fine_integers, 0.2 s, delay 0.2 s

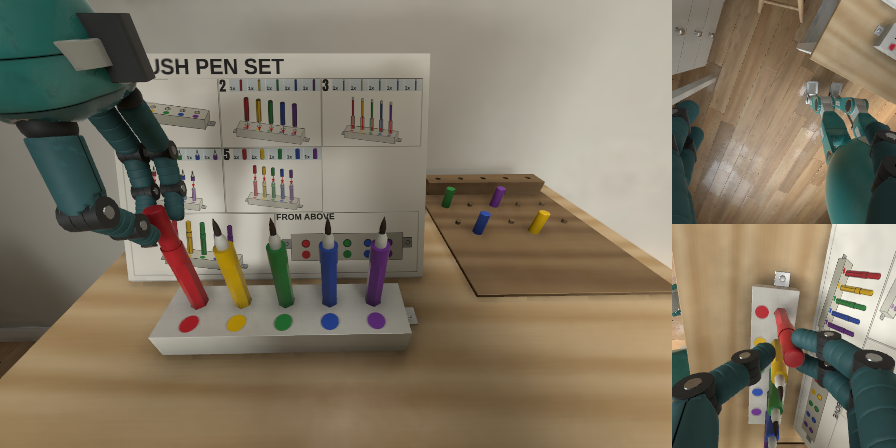R 407 39 158, 7 -2 -100, 97 -24 7, 13, tips 0 -15 145, 12 14 146, -12 16 146. L 313 358 418, 0 -1 -100, 1 -100 1, 126, tips 0 75 145, 12 -74 147, -12 -74 147. Base. Head -24 37. Camera 188 -35 278, 73 -33 -60, -41 -91 0
40687,3861,15763,24243,19058,595,1338,0,-1544,14521,1152,1426,14621,-1151,1582,14648,31329,35768,41818,31357,82,18,12610,0,7513,14545,1152,-7407,14654,-1151,-7407,14654,0,0,0,-4195,6396

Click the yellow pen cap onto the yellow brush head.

40682,3862,15750,24242,19059,592,2555,0,-2144,14521,1152,2085,14722,-1151,2088,14744,31327,35767,41817,31356,81,19,12610,0,7513,14545,1152,-7407,14654,-1151,-7407,14654,-12,-16,-1,-4193,6395
